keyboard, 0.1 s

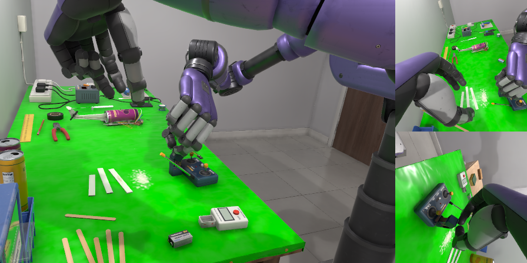R -42 358 831, -54 81 -24, 48 6 -88, 0, tips 29 67 196, 33 98 198, 9 76 130, -17 70 116, -37 69 104. L -143 154 655, 29 93 21, 66 -4 -75, 73, tips 27 -32 217, 41 -131 219, 11 -132 219, -17 -71 115, -37 -68 104. Camera 443, 3 33 94, 99 -10 0

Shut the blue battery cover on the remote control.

R> d3 f1 w2 i1 l1 L> x1
